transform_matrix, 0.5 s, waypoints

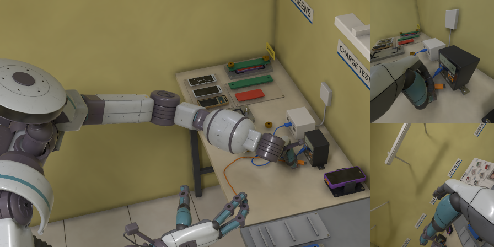R 636 -288 502, 30 95 8, 95 -31 5, 119, tips 21 -14 152, 30 130 154, 6 130 155. L 927 353 4, 44 4 -90, 10 -99 0, 0, tips 25 -48 132, 28 -64 136, 9 -55 85. Base. Camera 668 -1231 1483, -7 78 -63, 100 3 -7
right matrix: -0.076 0.949 0.305 0.636 -0.058 -0.310 0.949 -0.288 0.995 0.055 0.079 0.502; gripper: 0.119; thumb: 0.021 -0.014 0.152; index: 0.030 0.130 0.154; middle: 0.006 0.130 0.155
left matrix: 0.892 0.101 0.440 0.927 0.091 -0.995 0.042 0.353 0.442 0.002 -0.897 0.004; gripper: 0.000; thumb: 0.025 -0.048 0.132; index: 0.028 -0.064 0.136; middle: 0.009 -0.055 0.085
base: 0.000 0.000 0.000

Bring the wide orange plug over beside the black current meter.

right matrix: -0.073 0.949 0.306 0.636 -0.058 -0.311 0.949 -0.288 0.996 0.051 0.078 0.503
left matrix: 0.892 0.101 0.441 0.927 0.091 -0.995 0.043 0.324 0.443 0.002 -0.897 0.024; thumb: 0.026 -0.057 0.129; index: 0.030 -0.054 0.130; middle: 0.009 -0.056 0.078
base: 0.000 -0.001 0.000
